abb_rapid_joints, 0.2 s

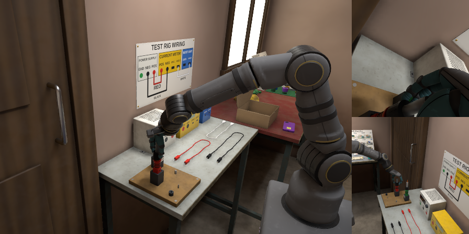R joints -31 18 -18 105 -38 42 80, 530 36 135, -1 0 -100, 76 -65 -1, 29, tips 12 19 104, 20 60 105, 5 60 106. Torso joints 460. Base. Camera 206 676 559, 36 -85 -38, -91 -40 5
MoveAbsJ [-30.5,18.3,-18.2,104.8,-37.8,41.8,79.6], vmax, fine, tool0;
g_MoveTo 29.0;
Set_thumb [12.4,18.5,104.3];
Set_index [20.4,59.8,105.1];
Set_middle [5.3,60.4,105.7];
Set_torso [460.4];
Set_base [0.0,0.0,0.0];

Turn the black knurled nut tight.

MoveAbsJ [-18.9,12.5,-11.3,111.7,-28.9,24.2,46.3], vmax, fine, tool0;
g_MoveTo 29.2;
Set_thumb [12.4,19.1,104.3];
Set_index [20.4,59.5,105.1];
Set_middle [5.3,60.5,105.7];
Set_base [0.1,0.1,0.0];
